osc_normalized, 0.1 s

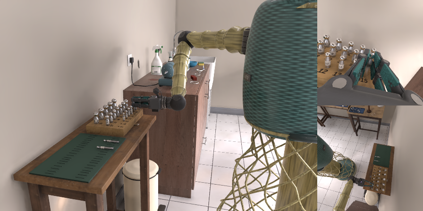R 631 -398 97, 94 -33 -5, -33 -94 0, 14. Camera 631 942 510, -9 -95 -31, -100 9 0

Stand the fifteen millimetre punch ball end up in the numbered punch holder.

[0.000, 0.001, -0.042, 0.000, 0.000, 0.000, 1.00]
